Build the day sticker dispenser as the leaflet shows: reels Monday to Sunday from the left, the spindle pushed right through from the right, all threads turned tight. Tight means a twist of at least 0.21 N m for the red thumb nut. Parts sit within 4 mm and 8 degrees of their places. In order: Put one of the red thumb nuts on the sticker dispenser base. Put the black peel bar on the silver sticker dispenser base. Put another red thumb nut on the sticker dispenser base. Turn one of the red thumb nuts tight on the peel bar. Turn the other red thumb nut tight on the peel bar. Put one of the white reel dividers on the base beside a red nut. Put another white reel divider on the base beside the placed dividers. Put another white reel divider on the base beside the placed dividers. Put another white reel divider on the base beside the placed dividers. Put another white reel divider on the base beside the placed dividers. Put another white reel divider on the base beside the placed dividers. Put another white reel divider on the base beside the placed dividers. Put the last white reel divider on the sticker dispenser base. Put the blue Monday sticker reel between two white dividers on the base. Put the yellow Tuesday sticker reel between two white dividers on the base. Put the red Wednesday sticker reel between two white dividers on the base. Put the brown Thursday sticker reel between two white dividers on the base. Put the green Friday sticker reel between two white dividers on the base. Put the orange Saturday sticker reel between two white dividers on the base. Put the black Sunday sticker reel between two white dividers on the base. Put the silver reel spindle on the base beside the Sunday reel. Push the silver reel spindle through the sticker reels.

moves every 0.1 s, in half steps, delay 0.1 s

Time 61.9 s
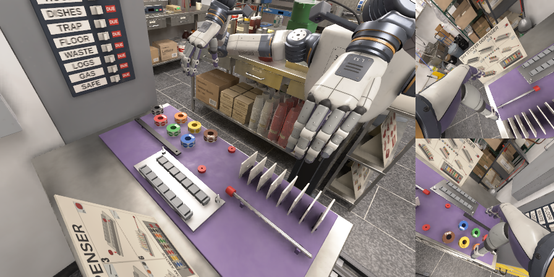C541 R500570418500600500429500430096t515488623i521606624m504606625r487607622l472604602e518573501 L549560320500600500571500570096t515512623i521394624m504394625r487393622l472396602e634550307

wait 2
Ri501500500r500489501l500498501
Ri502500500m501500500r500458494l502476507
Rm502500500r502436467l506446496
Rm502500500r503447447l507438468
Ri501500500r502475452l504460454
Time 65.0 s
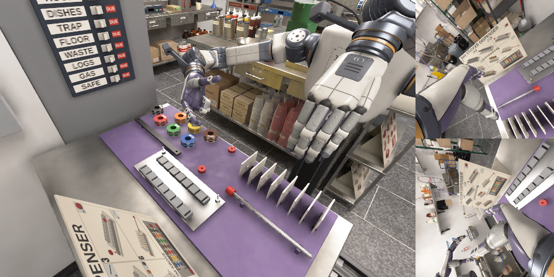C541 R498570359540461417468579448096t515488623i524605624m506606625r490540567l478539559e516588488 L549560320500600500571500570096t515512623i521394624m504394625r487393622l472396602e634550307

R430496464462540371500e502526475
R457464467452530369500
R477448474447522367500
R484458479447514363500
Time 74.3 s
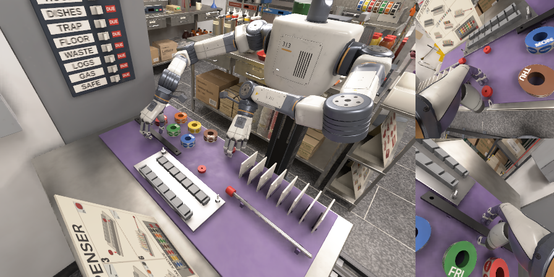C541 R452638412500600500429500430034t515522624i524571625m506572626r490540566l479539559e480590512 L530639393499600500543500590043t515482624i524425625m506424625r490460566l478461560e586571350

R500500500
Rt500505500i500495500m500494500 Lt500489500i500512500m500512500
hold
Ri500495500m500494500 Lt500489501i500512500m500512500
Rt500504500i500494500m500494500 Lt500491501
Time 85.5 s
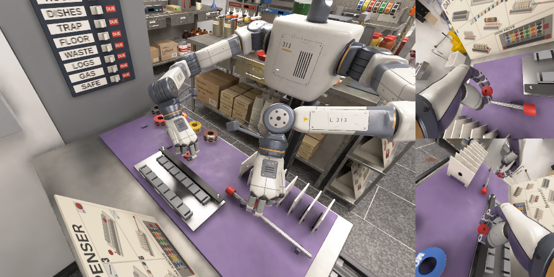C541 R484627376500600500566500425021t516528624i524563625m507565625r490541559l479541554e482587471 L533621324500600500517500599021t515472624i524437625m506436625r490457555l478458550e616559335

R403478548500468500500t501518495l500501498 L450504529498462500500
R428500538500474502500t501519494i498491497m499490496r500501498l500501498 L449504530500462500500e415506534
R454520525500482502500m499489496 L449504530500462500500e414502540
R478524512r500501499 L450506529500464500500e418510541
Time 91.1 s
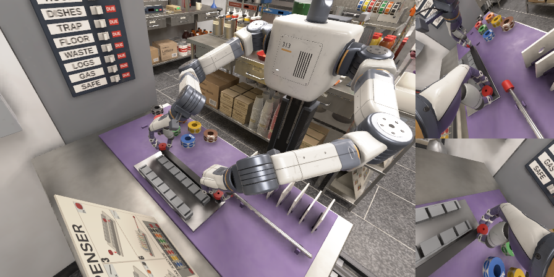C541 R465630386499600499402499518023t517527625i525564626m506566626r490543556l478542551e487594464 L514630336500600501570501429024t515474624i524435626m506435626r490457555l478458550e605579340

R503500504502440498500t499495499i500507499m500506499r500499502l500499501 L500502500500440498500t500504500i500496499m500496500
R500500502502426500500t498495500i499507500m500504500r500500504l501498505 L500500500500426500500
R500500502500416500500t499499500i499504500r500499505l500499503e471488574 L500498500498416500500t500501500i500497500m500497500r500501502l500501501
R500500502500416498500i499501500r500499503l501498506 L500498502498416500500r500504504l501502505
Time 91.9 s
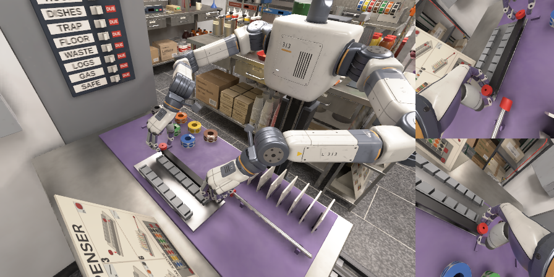C541 R465630386499600501435500424033t516523624i524571625m506571626r490540564l479539558e479591488 L514631336500600501597500525032t515477624i524430626m506430625r490459561l478461557e620573335

R498500500500410498500r500500502 L498498500500410500500r500501505e469512510
R498498500498408498500 L498498498500408500500r500500502
R498500500498408498500 L500502498500406500500l500500501
R497498496498408498500 L498500498498404500500e429506525
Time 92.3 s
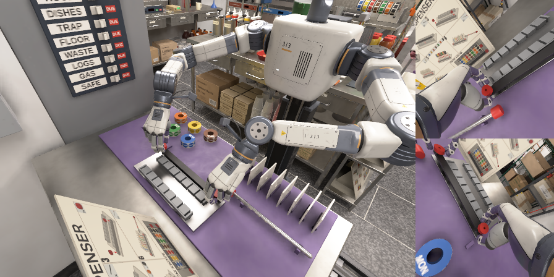C541 R465630387499600501492500400033t515523624i524571625m506571626r490540566l478539559e478587491 L514630336499600501564500577032t515477624i524430626m506430625r490460566l479461559e612576337

R500500498500406498500 L500502500500404498500
R500500500500402500500 L500500500500402498500
R500500500500394500500 L500502500502394498500e407510549
R500498498500390500500 L500502502501388496500
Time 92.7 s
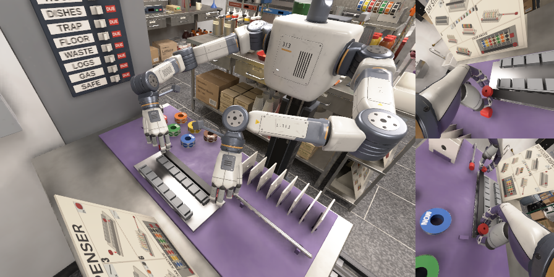C541 R465630387499600500556501417033t515523624i524571625m506571626r490540566l478539559e480587479 L514630336498600500502500600032t515477624i524430626m506430625r490460566l479461560e597577344

R502498498500420498500 L500500502499420496500
hold
R500500502 L504500501500492498500
R500500502500500502500
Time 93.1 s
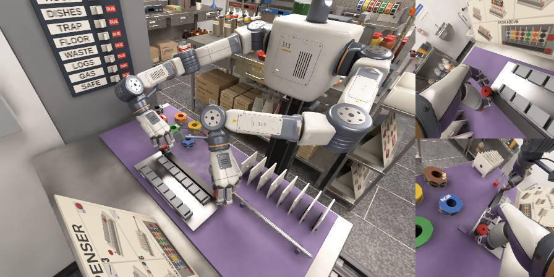C541 R465630386501600500581499442033t515523624i524571625m506571626r490540566l478539559e482584468 L514631336499600500467500594032t515477624i524430626m506430625r490460566l479461560e588578350

hold
hold
hold
hold
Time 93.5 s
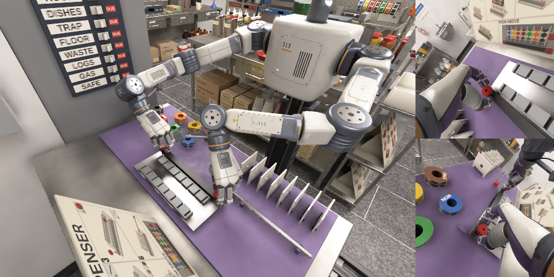C541 R465630386500600500581500442033t515523624i524571625m506571626r490540566l478539559e482584468 L514631336500600500467500594032t515477624i524430626m506430625r490460566l479461560e588578350

hold
hold
hold
R498502500t500505500i500495500m500494499 L498500498t500495500i499506499m500504500
R498502500t500504500i500496500m500496499 Lt500489500m500511500
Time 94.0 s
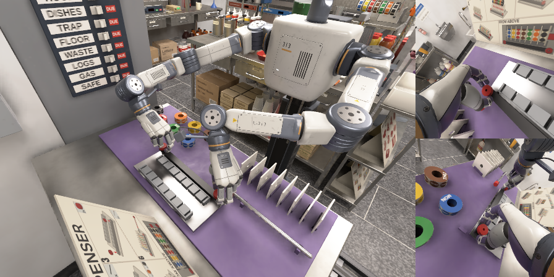C541 R465630386500600500581500441032t515523624i524570625m506571626r490540566l478539559e482584468 L514631336500600500467500594032t515477624i524430626m506430625r490460566l479461560e588578350

R498502500500504500500t501507499i499496499m500496499r500501499l501500500 L498500500500504500500i500506500
R500502500500510500500t501513497i499494498m500494498r500500497l501500498 L500500500500510500500t500501500i500504500m500505500
R500500500500528500500t501513496i499494498 L500500498500528500500t501494498i500502499m500502498
R500500498500550500500t501510497i500496499r500500497l501500497e484510558 L500502498500550500500t501486496i499505498m500505497r500500498l501499498
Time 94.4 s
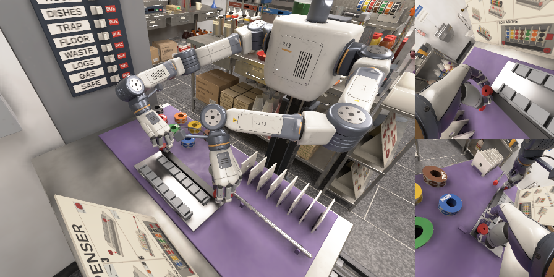C541 R465631386500600500578500438023t515528624i523566625m506566625r490540564l479539558e482585471 L514630336500600500471500596024t515475625i524435626m506436626r490460566l479461560e590578349

R500500498500576500500t502511497i499495499m500494498r500500497 L500500500502576500500t502477493i499507498m500507496r500500497
R500500500500594500500t502512497r500500497l501501498 L500500500502594502500i499507498m500508496l501500497e577486453
R500500500500600500500i499494499m500493498r500500497l500500498 L500500498500600502500t501478493i499508497m500510496r500500497l501500497
R500500500498598500500t501514496i499492498r500500497l500500498 L500500498500598502500r500500497
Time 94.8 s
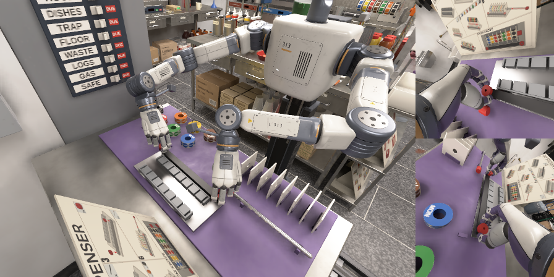C541 R465631386499600501535501406022t515529624i524566625m506566625r490540561l479540555e478586486 L513631336500600500525500597022t516472624i524436625m506436625r490460563l479461557e603576341

R500500500498596500500t502516496i499491498m499491497l500500498 L500500498500596500500i499508498l500500498e574490470
R500500500498594500500t502517495r500501497l500501498e500506520 L500500498500594500500r500500497l500500498
R498500500500594498500l500501498 L500500498500594502500e553482480
R498500498500592498500 L500500498502592502500r500499497l500499498
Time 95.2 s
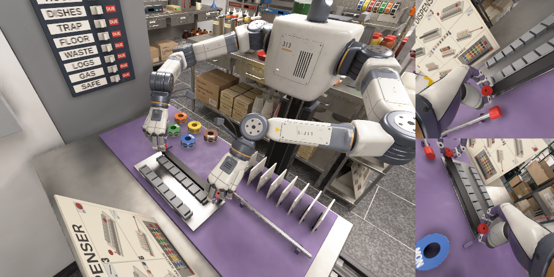C541 R465631386499600500472500404021t515529624i524566625m506566625r490540558l479540553e478587492 L514631336501600500578500562022t516472624i524436625m506436625r491460560l479461554e616574336

R498500498500586500500 L500500498502586502500e525486491
R498500498500582502500r500501499l500501499 L498500498502580502500
R498500500500580502500 L498500498500578502500r499499498l500499498
R498500500500580500500 L498500498500580500500
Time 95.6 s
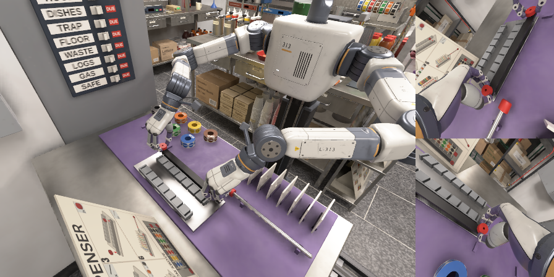C541 R465631386500600500423500436021t515529624i524566625m505565625r490541557l478541551e480590484 L514630336500600500600500509022t516472624i524436625m506436625r491459558l479460553e619573335

R498500500500582500500t501517495i498491497r499502499 L498500498502582500500
R498500500502586500500e523506425 L498498500502586500500
R498500500502596500500 L498500500502596502500i498509497r500498499l500499500e426542530
R498500500502594500500 L498498500502594502500
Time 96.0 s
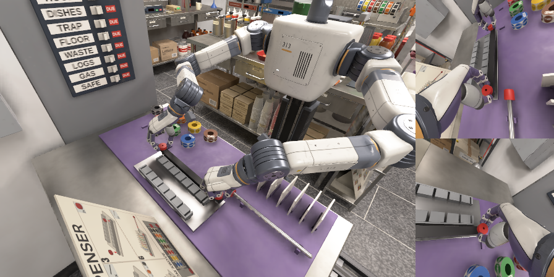C541 R465631386500600500401500488021t515529624i524566625m505565625r490543556l478542551e484592470 L514630336500600500588500453022t516472624i524435625m506436625r490458556l478459551e611579338

R498500502500560500500 L498500502502562502500t499480494i498510497
hold
hold
R498500502502500500500 Li498509497m499508497
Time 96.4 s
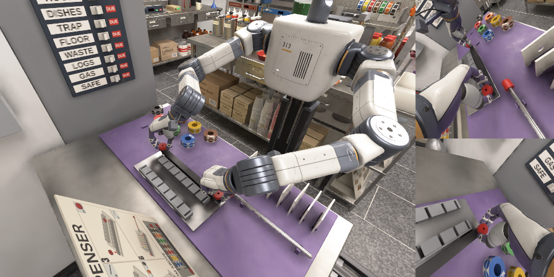C541 R465631386500600499403500524021t515529624i523565625m505564625r490543556l478542551e487593463 L514631336499600500566501425021t516472624i524435625m506436625r490457555l478458551e604581341

Lt498485496i499507498m500506498
L498498502
Rt501516495i499493498m501494497
R498500502500496500500t500507498i500497499m500497499 L498498502500498500500t499493498i499503499m500503499
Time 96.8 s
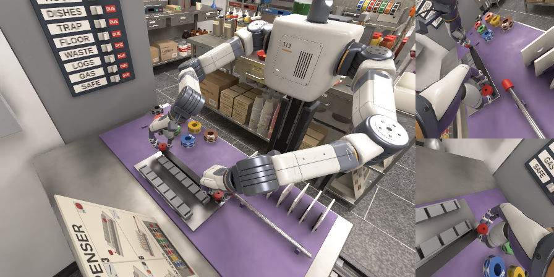C541 R465631386500600500403500524021t515529624i523565625m505564625r490543556l478542551e488593463 L514631336499600501566501425022t516472625i524435625m506436625r490457555l478458551e603581341

R498500502500492500500t500499500i500501500m500501500 L498500502500494500500t501500500i500499500m499500500
R498500502500476500500t500498500i500503500m499503500 L498500500500476500500t500502500i500497500m499497500
R500500502500456500500t500497500i500504500m500504500 L500500500500456498500t500503500i500495500m500495500
R500500502500434500500i500503500e473492562 L500500500500436498500t500502500
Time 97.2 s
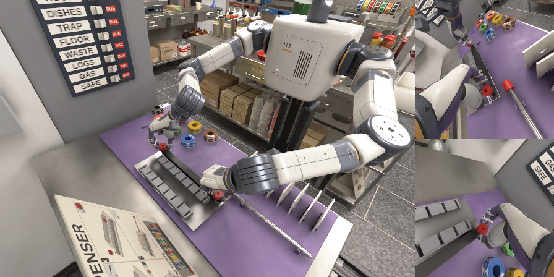C541 R465631386500600500401500514026t515526624i524567625m505566625r490543556l478542551e486593467 L513630336500600500574501433026t516475625i524434625m506434625r490457555l478458551e608581340

R500500502500420500500i500501500 L500500502500422500500i500498500m500497500
R500498500500412500500t500499500m500501500r500498502l500499502 L502500500500414500500m500498500r500501502l500501501
R502500500500410498500m500501500r500499504l500499503e475484576 L502500502500412502500t499501500r500502506l501502505
R502500500500414498500r500498502l501499502 L500500500500414502500t499500500r500502504l500501503
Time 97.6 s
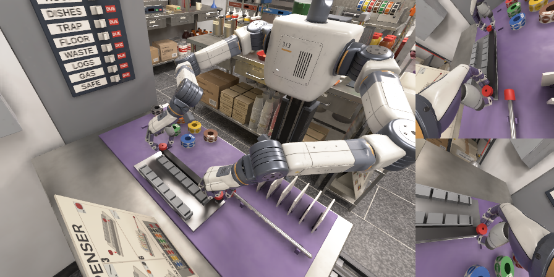C541 R465631386499600501405500468030t515524624i524569625m505569625r490543556l478541551e482591477 L514631336501600500596500472031t516477625i524430625m506431625r490457556l478458551e617580337

R500500500498414498500i500501500r500498503l501498503 L498500502500414500500i500499501r500503504l501502505
R500500500498410498500t500499500m501501500r500498503l501498503 L498500500500410500500r500502504l500500503
R498500500498406498500r500498503e489478541 L498500500500406500500i500499500
R500498500498404498500r500501504 L498500498500404500500l500500502
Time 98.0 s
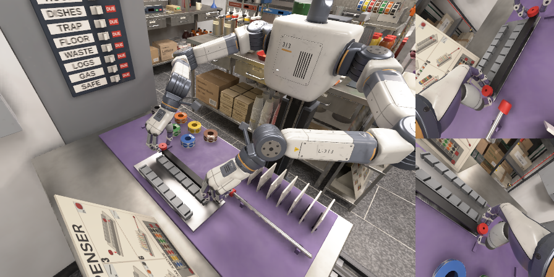C541 R465631386500600501447501415031t515524624i524570625m506570625r490539561l479539556e478587491 L514631336500600500592500539033t515477625i524430626m506430625r490461563l478460557e618577336

R500498498498406498500r500501504l500500502 L500500498500406500500r500500502
R500498498498408498500 L500502500500406498500
R500498498498408500500r500500502 L500502500500406498500l501500501
R500500498498404500500l501500502 L500500500500404498500r500499501
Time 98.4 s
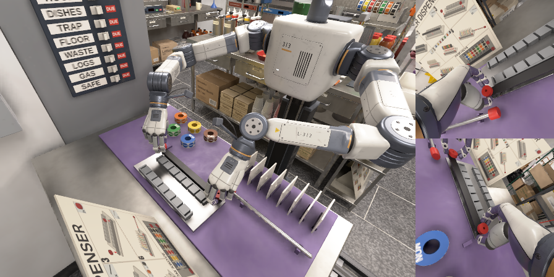C541 R465631386500600501508501400032t515523624i524570625m506570625r490540565l478539558e478586489 L513630336499600501551500586033t515477625i524429625m506430625r490461565l478460558e607580340

R500500498500398500500r500500501 L500500500500398498500r500499501
R500500498500388500500 L500500500500388498500l500501501e403508556
R502498498500402498500 L500504502501402496500
R502500500500442498500 L502502502501442496500
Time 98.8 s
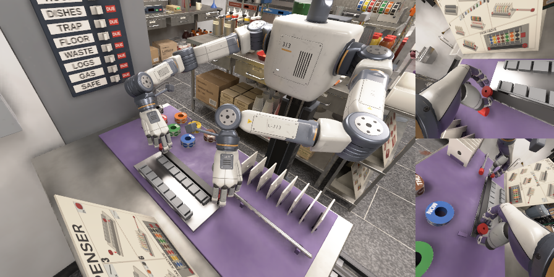C541 R465631386500600500571500430032t515523624i524570625m506570625r490540566l479538559e481584471 L513630336498600500482500598033t515477625i524429625m506430625r490460566l479461559e590582349

L504502501502480498500
hold
hold
R498500500t500504500i500497500m500496500 L500502502t500494500i500504500m500505500
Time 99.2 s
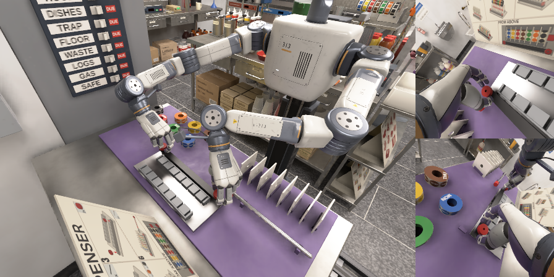C541 R465631386500600500581499442032t515523624i524570625m506570625r490540566l479538559e482583468 L514630336499600500467500594033t515477625i524429625m506430625r490460566l479461560e588582351

R498500498t500511500i500490500m500489500 Li500511500m500511500
R498498498500504502500i500490500 L500500502500504500500t500493500
R500498500500510502500t500504499i499500500m500499499r500500499l500501500 L500498502500510500500t500499500i500505500m500500499
R498500502500530500500t501511496i499500499m499497497r500500497l500501498 L500500502500528500500t500493498i499501499m500503498
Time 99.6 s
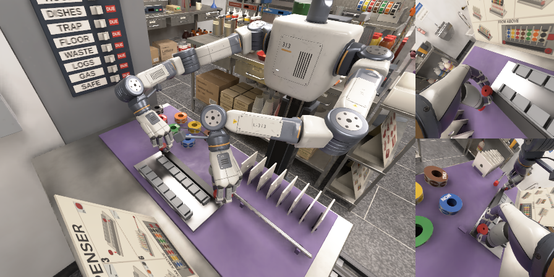C541 R465630386500600500580500440022t515527625i524564626m507565626r490540566l479538559e482584469 L514630336499600500468500595023t515474625i525436626m506435627r490460566l479461560e589582350

R498500502500550500500t501517494i499497498m499495496l501500497e483506560 L498502502500550500500t500485496i498504498m500507497r500500498l500499498
R500500500500576500500t501512497i500496499m499495498r500500497l501500497 L500500502500576500500t501480493i498508497m500510496r500500497l501500497
R500498500500594500500t501513496i499492498m500491497r500500497l501500497 L502500500500594500500t500485496i499507498m500509497e577488453
R500498500498600500500t501515496m500490497r500500497 L502500500500600500500r500500497l501499497
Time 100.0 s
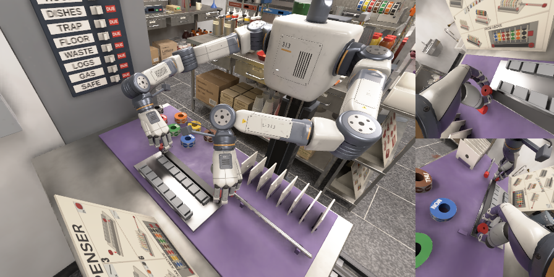C541 R465631386499600501551501414022t516530624i524566625m506567625r490540563l479539557e478585483 L513631336500600500507500600021t516471624i524436625m506435626r490460564l479461558e600581343

R500498500498594500500t500513496i499493498m500491497r500500497l500500498 L500500500500594500500t499484495i499508497m500510496r500500497l501499497
R500498500498592500500t501515496i499492498m499490497r500500497l500500498e495500540 L500500500502592500500t499481494i498509497e572488471
R500498500498592500500t501518495l500500498 L500500500502592502500t499480493m499511496r500500497l500500498
R498500500500594500500r500501497l500501498 L500500500502592502500l500500498e557482479
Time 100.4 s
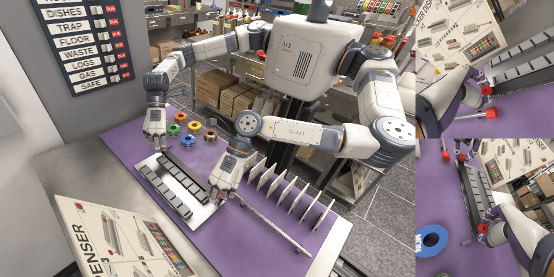C541 R465631386499600501496501400021t516530624i524565625m506566625r490540560l479539554e477585491 L514631336500600500561500580021t516471624i524436625m507435625r490460561l479460555e611580338

R498500500500594500500t501518494i499491498m500489496 L500500500500592502500r500499497l500500498
R498498498500590500500l500501499 L500500500500590502500e526480489
R498500500500586500500 L500500498502586502500t499481494l500499498
R498500500500584500500r500501499l500501499 L500498498502584500500
